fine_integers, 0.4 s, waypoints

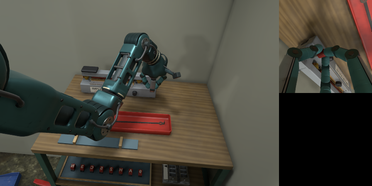R 541 -276 94, 18 -1 -98, -42 91 -9, 9, tips 0 -16 152, 4 2 147, -15 8 153. Base. Camera -88 -204 574, 78 -3 -63, 0 -100 4
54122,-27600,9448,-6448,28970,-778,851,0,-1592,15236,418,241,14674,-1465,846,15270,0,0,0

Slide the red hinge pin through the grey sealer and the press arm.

55209,-27715,9480,-6472,29069,-815,0,0,-494,14736,238,153,14520,-180,-146,14484,-13,1,1
